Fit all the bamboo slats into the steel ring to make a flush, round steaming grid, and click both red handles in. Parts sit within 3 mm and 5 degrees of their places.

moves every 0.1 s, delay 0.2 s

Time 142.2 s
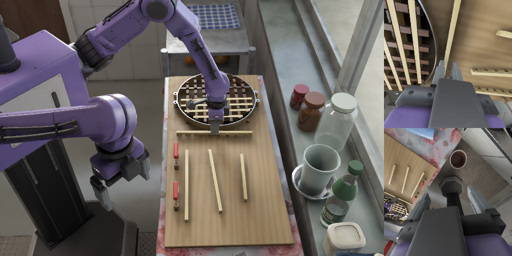C547 R462675366500600500432500427094e378633367 L516759488499600500499500400018e475631486

L499508500
L500511498
L500511498
L500509498
L500505500500501499500
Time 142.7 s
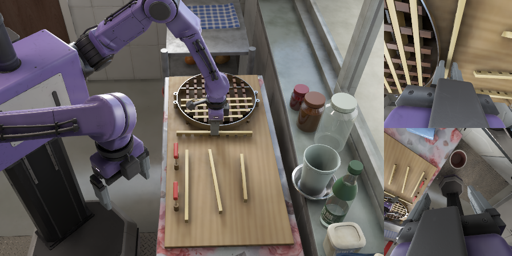C547 R462675366500600500432500427094e378633366 L516762489500600500499500400018e477633486

hold
hold
hold
L500500499500500500481
hold
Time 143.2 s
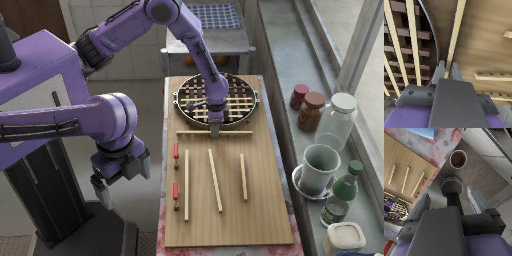C547 R462675367500600500432500427094e379633367 L516764489500600499499499400018e478634487

hold
hold
hold
hold
hold
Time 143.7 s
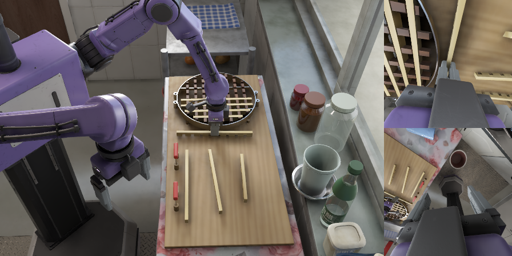C547 R462675366500600500432500427094e379633367 L516764489500600499499499400009e478634487

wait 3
L499501501
L499501502
L500501502
L500501501
hold
hold
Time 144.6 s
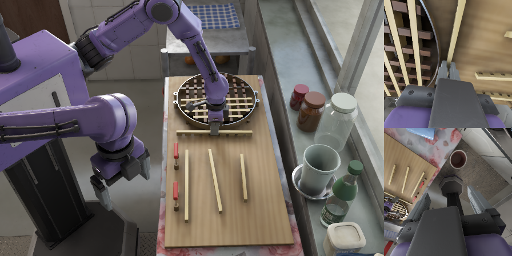C547 R462675366500600500432500427094e378633367 L516764490500600499499499400009e478634488

L500490500
L500480501
L500472508
L500473518501499500500
L501481536
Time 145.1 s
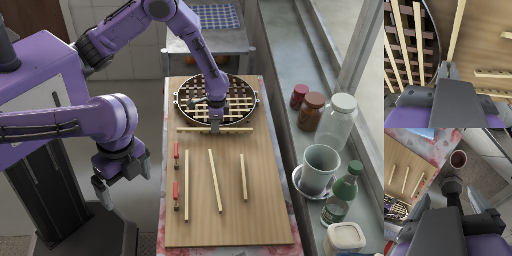C547 R462675366500600500432500427094e379633367 L516758491501600499499499400009e475630488

L503491551
L504496561500499501500
L505497564
L504497565500498500500
L503498563
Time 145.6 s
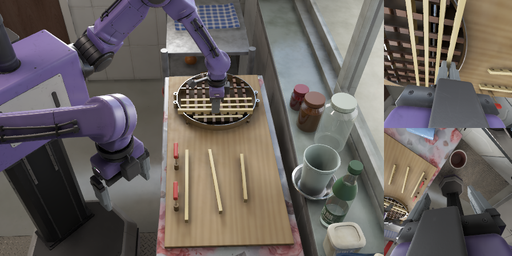C547 R462675366500600500432500427094e378633367 L518752513500600499500499400008e472627501

L502500556
L502503545501499500500
L502507528
L501509513
hold
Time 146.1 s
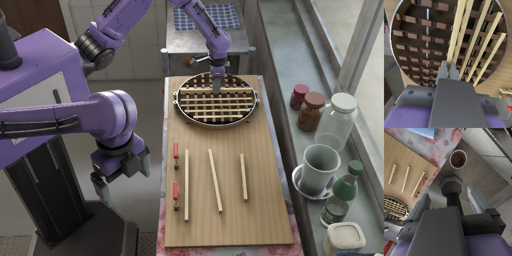C547 R462675368500600499432500427094e378633366 L519753538500600498502498400008e472631514

L499502497
L499500497501500500500
hold
hold
hold
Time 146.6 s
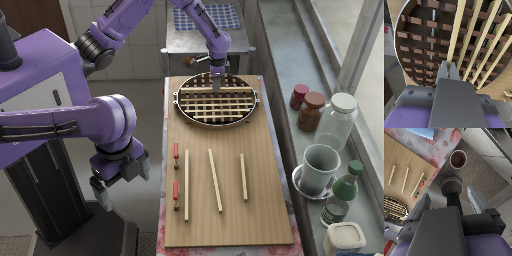C547 R461675366500600500431500427094e378633365 L519754538500600500502500400008e473632515

hold
L501501500
hold
hold
hold
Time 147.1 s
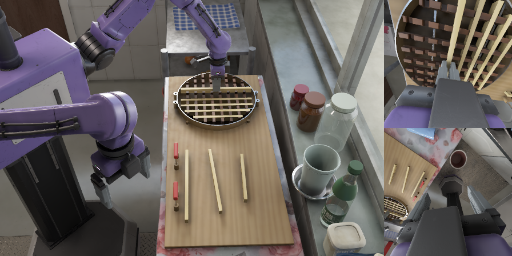C547 R462675367500600500432500427094e378633365 L519755539500600499502499400008e473632515

hold
hold
hold
L500505498
L500508496
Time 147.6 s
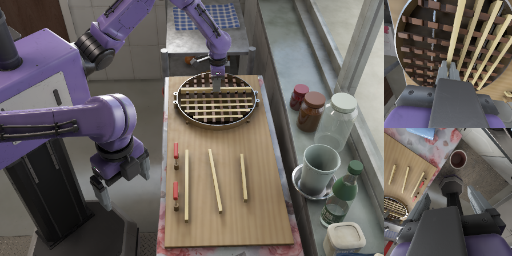C547 R462675366500600500432500427094e378633365 L519754538500600500502500400008e473632515

L500509495
L500508496
hold
hold
hold
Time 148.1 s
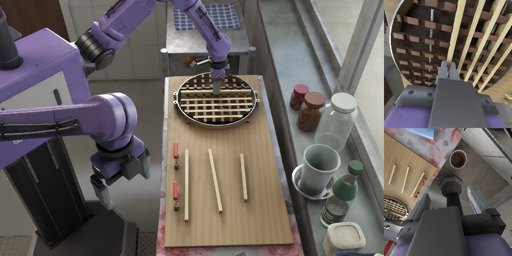C547 R462675366500600500432500427094e378633365 L519758538500600500502500400008e474634515

hold
hold
hold
L500499497
hold
hold
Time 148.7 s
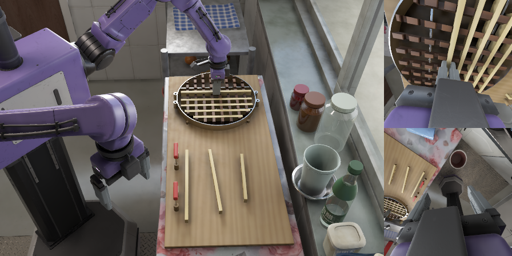C547 R462675366500600500432500427094e378633365 L519758538500600500502500400008e474633515

hold
L500502499
L500503499
L500505499
L500506498
L500505498
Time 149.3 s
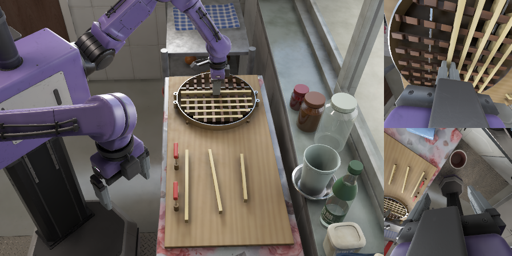C547 R462675367500600500432500427094e378633365 L519758537500600500502500400008e475634515

hold
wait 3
L500501498500500500510
hold
hold
hold
